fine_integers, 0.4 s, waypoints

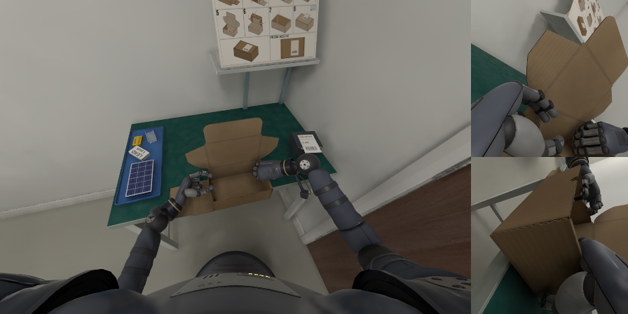R 487 -106 772, 49 21 -84, -26 96 8, 6, tips 12 30 124, 21 51 125, 4 51 125, -13 52 122, -29 52 110. L 417 98 836, 22 -97 -7, -95 -20 -24, 27, tips 16 -27 124, 24 -68 126, 7 -69 126, -10 -40 64, -21 -40 58. Base. Head 0 52. Camera 121 1 1368, 62 0 -79, 0 -100 0
48714,-10559,77233,-3061,25729,2061,612,1178,3001,12389,2089,5103,12467,393,5123,12548,-1312,5154,12226,-2857,5217,10994,41668,9780,83643,13263,-13512,14980,2664,1608,-2725,12394,2359,-6828,12555,687,-6949,12574,-970,-4049,6448,-2093,-3965,5809,0,0,0,5,9076

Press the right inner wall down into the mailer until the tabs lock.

49020,-10748,77839,-3068,25633,2080,1520,1172,2498,12353,2090,5537,12493,390,5560,12574,-1306,5776,12247,-2854,5627,10992,41831,9660,83421,13304,-13482,14917,2763,1556,-2620,12430,2356,-6836,12553,648,-6826,12548,-988,-3998,6455,-2060,-3968,5822,1,-1,-3,11,9055
